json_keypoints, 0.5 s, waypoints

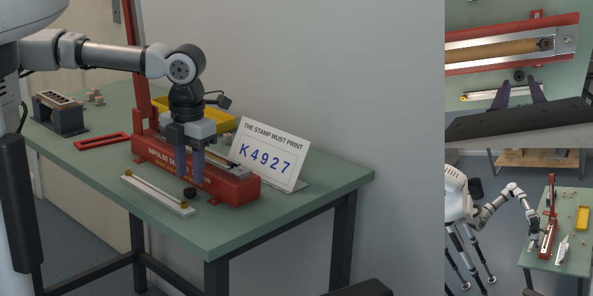R 624 -150 52, 0 -1 -100, -33 -95 1, 36. Base. Camera -393 -667 609, 84 37 -40, 40 -92 -1
{"arm": {"points": [623.4, -148.4, 172.4, 632.9, -123.1, 52.2, 614.5, -176.5, 52.7]}, "base": [0.0, 0.0, 0.000]}

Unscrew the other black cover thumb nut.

{"arm": {"points": [656.6, -126.2, 239.3, 678.5, -108.5, 119.3, 636.0, -145.6, 119.3]}, "base": [0.0, -0.1, 0.000]}
